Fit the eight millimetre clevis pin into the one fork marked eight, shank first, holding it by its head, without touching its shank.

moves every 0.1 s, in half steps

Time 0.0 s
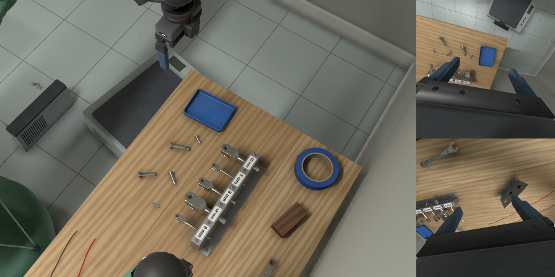C565 R484764286500600500444500417110e382760231 L488749426500600500556500583110e409721521

R496496499 L496496499
L495498495500496502500
L492502488497490504492
L490510480493480507500
L486516469489470512492
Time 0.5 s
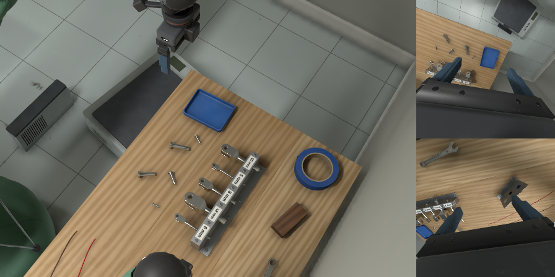C565 R484764286500600500444500417110e382760231 L487751422496600496546505588094e410721520

L484522458487462516500
L481526451486456518493
L477530449484452519500
L479530449484452519492
L479532451482450519500
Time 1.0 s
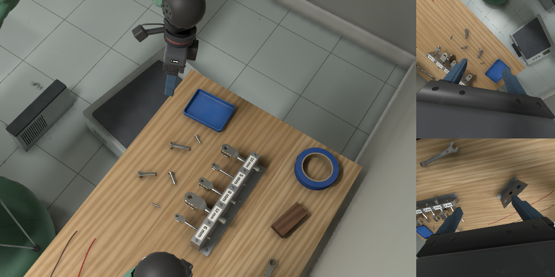C565 R484764286500600500444500417110e382760231 L483760409484596479504522597079e413721519

L481534451482450521492
L483532452482450521500
L483532454484452519493
L482534456484452519500e503518505
L484534458484450519492
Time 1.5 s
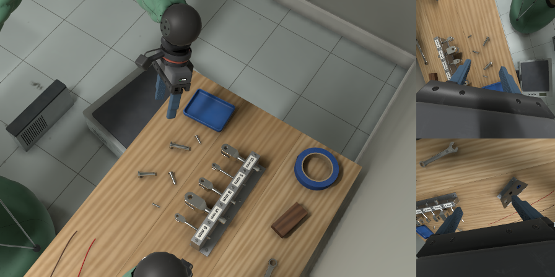C565 R484764286500600500444500417110e382760231 L479770396481588456455532583056e412727521

L485534460484450519500
L487536461482452519492
L491536464482452519500
L491538464484450519496
L492538466484450519500e497486495
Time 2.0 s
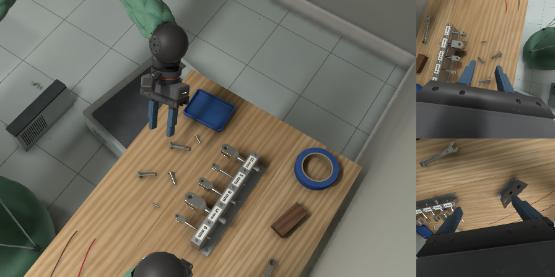C565 R484764286500600500444500417110e382760231 L477781386491577437417530547044e408725523

L494538468484452519500e499484494
L496538471484452519500e504484491
L498542471484450519500e509482487
L501542474484450519500e514474480
L503542474482452519500e520464473
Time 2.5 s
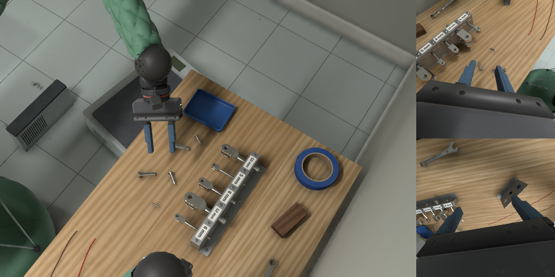C565 R484764286500600500444500417110e382760231 L477791379507567426402517506044e406717521

L502540478484454517500e523456464
L503536482487460514500e529452457
L503530486489466512500e531456455
L502522490492474511500e530466459
L501514494495482507500e527480469
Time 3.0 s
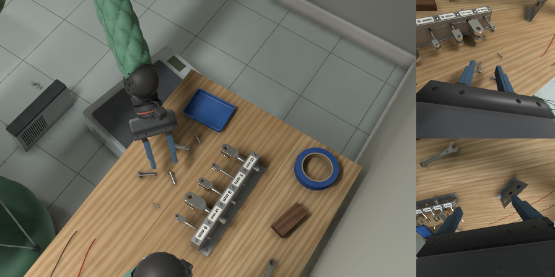C565 R484764286500600500444500417110e382760231 L478802374526561425405501469044e411702510

L501508496497490504500
L498502498498496500500
L498498500500498500500
hold
hold
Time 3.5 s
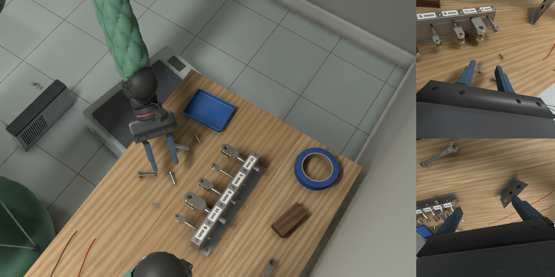C565 R484764286500600500444500417110e382760231 L479803373528560425406500465044e412699507

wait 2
L496496501
L494494501
hold
L496494499
hold
